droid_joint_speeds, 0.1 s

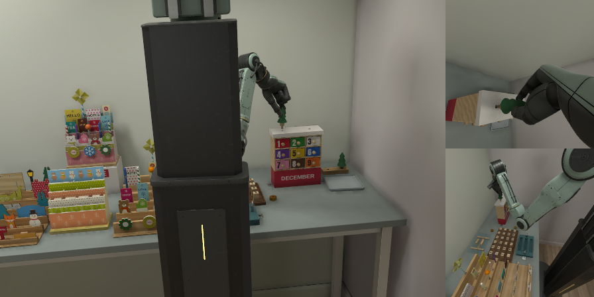R joints 24 21 126 -25 -107 -18, 517 -293 323, -20 -37 -91, 87 -49 2, 4, tips 20 41 149, 22 74 150, 8 54 76, -13 52 68. Torso joints 720. Base. Camera -1219 -98 781, 94 3 -33, 1 -100 -5

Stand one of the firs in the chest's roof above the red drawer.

[-0.01, -0.09, 0.02, -0.02, 0.13, 0.02, 1.00, 0.000, 0.000, 0.000, 0.000, 0.000, 0.000, 0.000, 0.000, 0.000, 0.000, 0.000, 0.000, 0.000, 0.000, 0.000, 0.00]
